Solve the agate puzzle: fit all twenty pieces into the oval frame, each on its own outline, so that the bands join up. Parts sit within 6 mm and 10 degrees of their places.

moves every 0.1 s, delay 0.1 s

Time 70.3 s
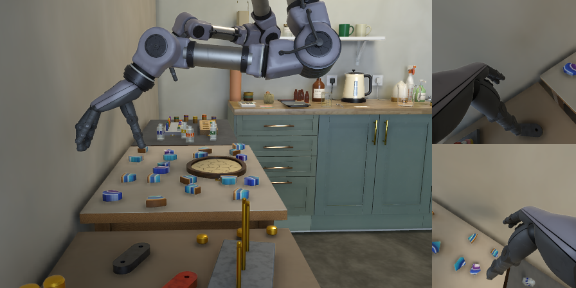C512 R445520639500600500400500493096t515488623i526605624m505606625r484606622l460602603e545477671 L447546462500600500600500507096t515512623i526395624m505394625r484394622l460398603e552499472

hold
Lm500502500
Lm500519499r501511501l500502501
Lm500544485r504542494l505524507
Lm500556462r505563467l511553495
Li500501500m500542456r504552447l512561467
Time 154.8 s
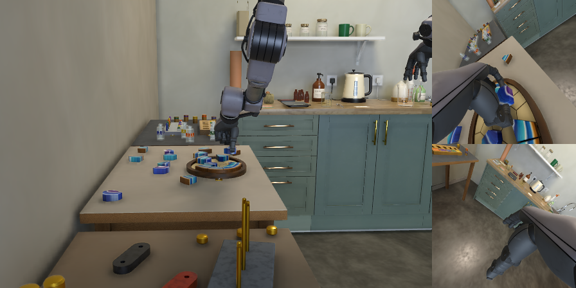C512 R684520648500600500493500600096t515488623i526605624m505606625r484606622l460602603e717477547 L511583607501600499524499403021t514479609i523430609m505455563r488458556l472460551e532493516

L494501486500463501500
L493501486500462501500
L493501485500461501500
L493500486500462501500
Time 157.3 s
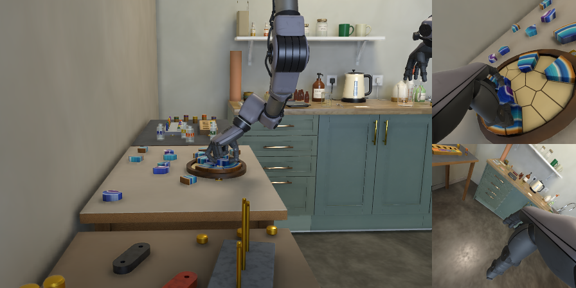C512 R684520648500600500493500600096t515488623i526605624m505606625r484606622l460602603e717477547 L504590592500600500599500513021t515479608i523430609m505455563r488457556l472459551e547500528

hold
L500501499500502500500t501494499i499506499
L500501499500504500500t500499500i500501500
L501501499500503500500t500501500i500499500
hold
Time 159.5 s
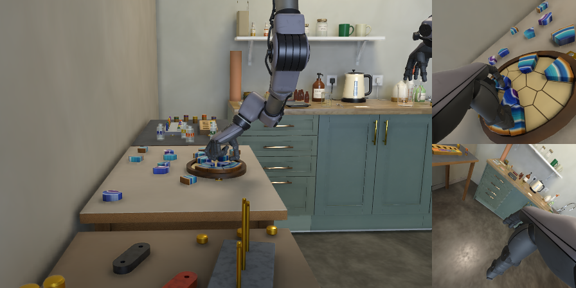C512 R684520648500600500493500600096t515488623i526605624m505606625r484606622l460602603e717477547 L504589591500600500600500509021t515479608i523430609m505457574r489460566l473463559e547499526

Li499511500
Lt500495500i499505500
Lt500496500i499504500
Lt500495500
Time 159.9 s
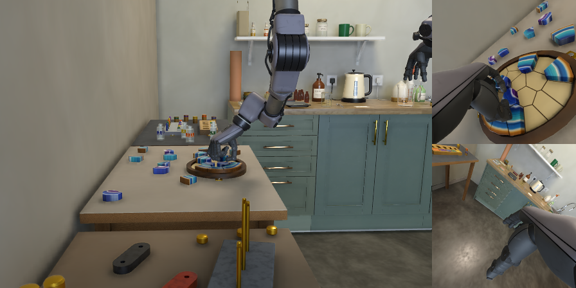C512 R684520648500600500493500600096t515488623i526605624m505606625r484606622l460602603e717477547 L504589591500600500600500509006t515470608i522440610m505456574r489460566l473463559e547499526

Lt500504499i500503499r500500499
Lt500503500i500501500
Lt500499500
hold
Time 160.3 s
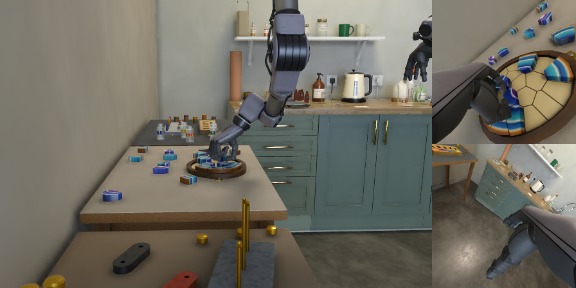C512 R684520648500600500493500600096t515488623i526605624m505606625r484606622l460602603e717477547 L504589591500600500600500509005t515470608i522443609m505456574r489460566l473463559e547499526

Lt500498500i500501500
Lt500499500i500499500r500500501
L501501500t500499500
L501503500t500498500i500499500
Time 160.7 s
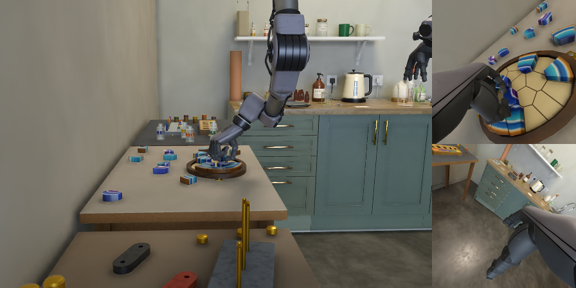C512 R684520648500600500493500600096t515488623i526605624m505606625r484606622l460602603e717477547 L504589591500600500600500509002t515467608i522442610m505456574r489460566l473463559e547499526

L500505500
L500505500i500501500
L500504500
L500500499
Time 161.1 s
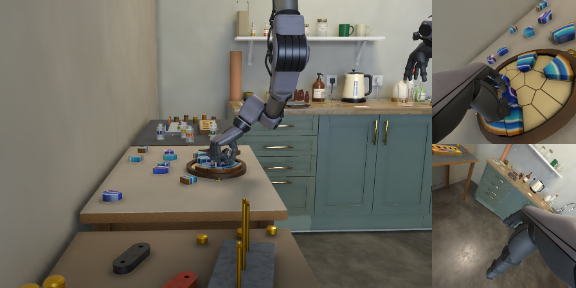C512 R684520648500600500493500600096t515488623i526605624m505606625r484606622l460602603e717477547 L504590592500600500600500509001t515465608i522442609m505456574r489460566l473463559e547499527

hold
hold
hold
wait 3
L501501499500499500500
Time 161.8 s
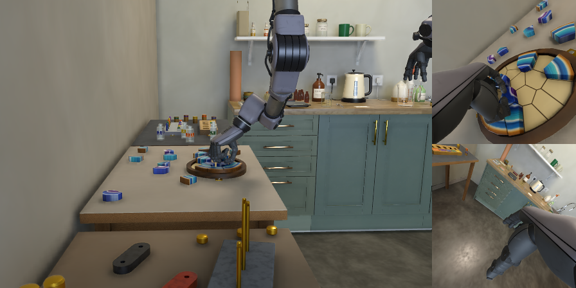C512 R684520648500600500493500600096t515488623i526605624m505606625r484606622l460602603e717477547 L504590591500600500600500509000t515465608i522443609m505456574r489460566l473463559e547499526

L501501499500497500500
L501501499500494500500
L501502498500493500500
L501502498500495500500i500499500
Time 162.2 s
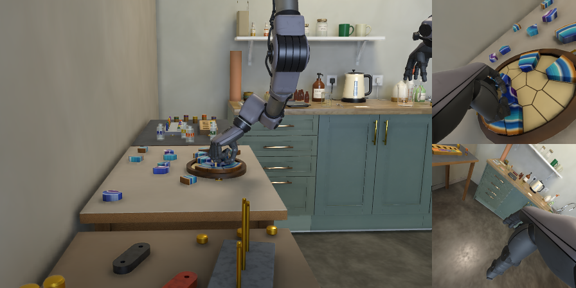C512 R684520648500600500493500600096t515488623i526605624m505606625r484606622l460602603e717477547 L504590591500600500599500515000t515465608i522443609m505456574r489460566l473463559e547499527

L501501498500497500500
Lt500500501
hold
Li500500501
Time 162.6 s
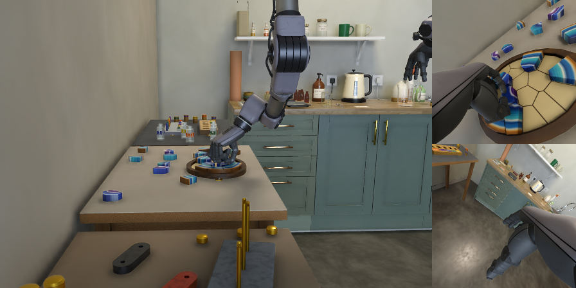C512 R684520648500600500493500600096t515488623i526605624m505606625r484606622l460602603e717477547 L504590590500600500598500519000t516464608i522442609m505456574r489460566l473463559e547500528

Lt500501501i500500501
L500499500t500504501i500497501
L500497500t500509502i501492501
L500494500t500511500i501490500
L500490500t500509500i501492500
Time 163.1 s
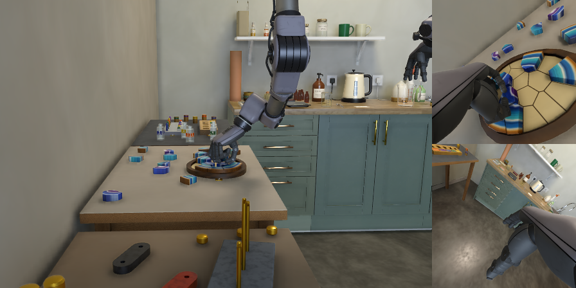C512 R684520648500600500493500600096t515488623i526605624m505606625r484606622l460602603e717477547 L504590590500600500598500519004t516467609i522439610m505456574r489460566l473463559e547499528

L501488500i500496499
L501488500t500501500
L500491500
L499495500
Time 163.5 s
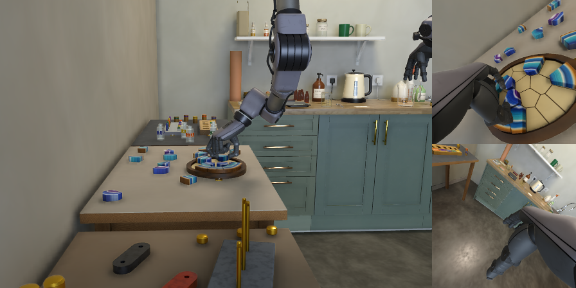C512 R684520648500600500493500600096t515488623i526605624m505606625r484606622l460602603e717477547 L504585590500600500598500519017t515476609i523432609m505456574r489460566l473463559e548498525

hold
hold
L498501500t500499499
L487505499t500496499i500503500
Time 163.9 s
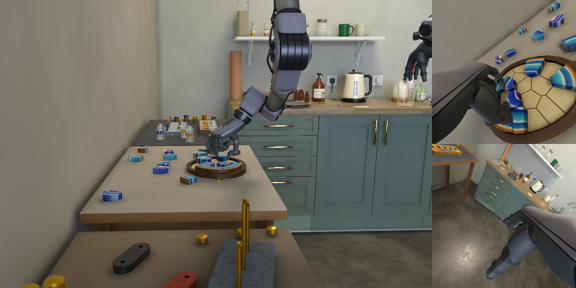C512 R684520648500600500493500600096t515488623i526605624m505606625r484606622l460602603e717477547 L504584590500600500598500519016t516475609i523432609m505456574r489460566l473463559e548498525

L475510499t500492499i499507500
L470511499t500490500i499510500
L474510499t500501500i500501500r500500499
L485505499t500499499i500502498m500500498r500499498l500499498
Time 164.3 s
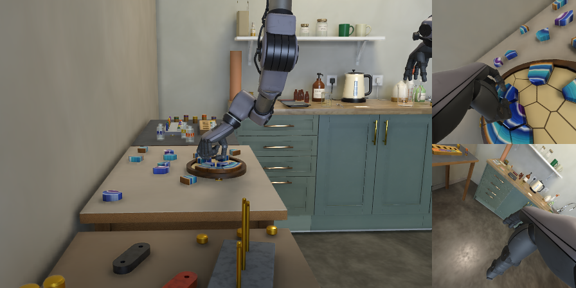C512 R684520648500600500493500600096t515488623i526605624m505606625r484606622l460602603e717477547 L493588590500600500598500519004t516467608i522440609m505456574r489460566l473463559e538499527

L495501500t500504500i500502500m500499500r500499500l500499500
Lt500498501m500500501r500500501
Lt500496501i500503501m500500501l500500501
Lt500498500i500501500
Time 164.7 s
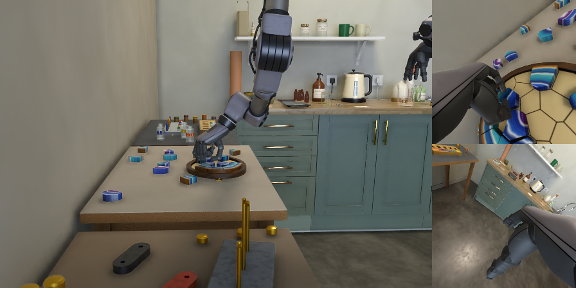C512 R684520648500600500493500600096t515488623i526605624m505606625r484606622l460602603e717477547 L491588590500600500598500519005t516469608i522441609m505456574r489460566l473462559e537499527

Lt501496498i500504498m500500498r500500498l500500499
Lt500499500i500501500m500501500r500500499l500501500
Lm500501500
Lt500497499i500503499m500500499r500500499l500500499
Lt500499500i500499500m500499500r500500501l500500501
